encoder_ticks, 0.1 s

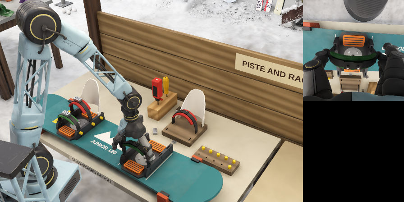R joints 30 13 -9 138 3 30 -115, 386 -260 152, -1 0 -100, 29 96 -1, 136, tips 0 -82 177, 30 95 176, 0 78 179, -30 95 176. Torso joints 544. Base. Camera -652 -810 1239, 75 33 -58, 36 -93 -6
2390,2199,1947,3614,2082,2384,742,136,0,-82,177,30,95,176,0,78,179,-30,95,176,544,0,0,2048

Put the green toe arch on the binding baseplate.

2390,2205,1949,3616,2084,2377,742,121,0,-36,178,30,96,176,0,8,172,-30,95,176,544,0,0,2048
